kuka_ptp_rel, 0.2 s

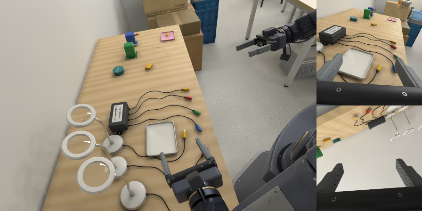R joints 2 14 3 131 100 48 48, 432 -33 156, 48 86 -18, -79 52 33, 96. L joints 92 6 13 121 69 83 38, 310 434 125, 90 -38 -22, -37 -93 7, 96. Torso joints 379. Camera 128 578 576, 59 -33 -74, -62 -77 -15

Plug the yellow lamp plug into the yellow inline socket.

R: PTP_REL {A1 -6.14, A2 5.23, A3 2.40, A4 -4.06, A5 8.27, A6 -9.84, A7 -6.20}
R: GRIP(79.9)
L: PTP_REL {A1 -3.22, A2 -1.26, A3 1.86, A4 -0.27, A5 -3.55, A6 -5.27, A7 1.64}
L: GRIP(79.9)
